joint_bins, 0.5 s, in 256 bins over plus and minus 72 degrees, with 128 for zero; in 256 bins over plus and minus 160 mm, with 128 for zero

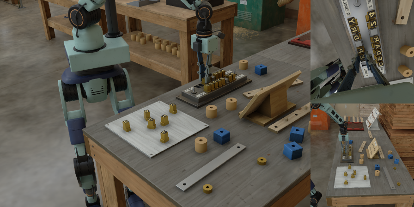R joints -41 41 18 97 -17 44 -44, 334 424 57, 0 0 -100, 93 36 0, 19. Torso joints 399. Base. Camera 1637 -174 704, -85 24 -47, 31 95 -7

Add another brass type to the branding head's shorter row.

128 127 128 128 128 128 128 63 128 128 128 128
